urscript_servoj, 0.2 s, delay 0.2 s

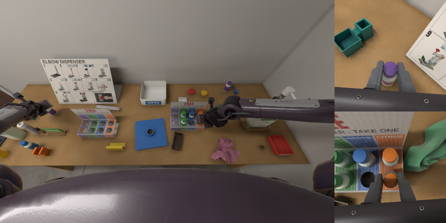R joints 85 54 -120 114 -40 -36 -46, 467 -203 95, 44 3 -90, 7 -100 0, 26. L joints 66 61 -119 35 -7 0 -46, 555 770 94, 55 49 -67, 67 -74 1, 24. Torso joints 824. Base. Head 0 57. Camera 125 2 721, 54 0 -84, 0 -100 0
servoj([1.4833, 0.9436, -2.1015, 1.9977, -0.6913, -0.6351, -0.8019]) # right
rq_move(195) # right
servoj([1.1467, 1.0574, -2.0854, 0.6083, -0.1180, 0.0006, -0.8037]) # left
rq_move(200) # left
set_torso([0.824])
set_base([0.000, 0.000, 0.0000])
set_head([0.0008, 1.0011])

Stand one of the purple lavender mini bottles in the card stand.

servoj([1.4874, 0.9485, -2.1002, 2.0058, -0.6975, -0.6350, -0.7983]) # right
rq_move(165) # right
servoj([1.1605, 1.0680, -2.0872, 0.6264, -0.1242, -0.0062, -0.8111]) # left
rq_move(211) # left
set_base([0.000, 0.000, 0.0001])
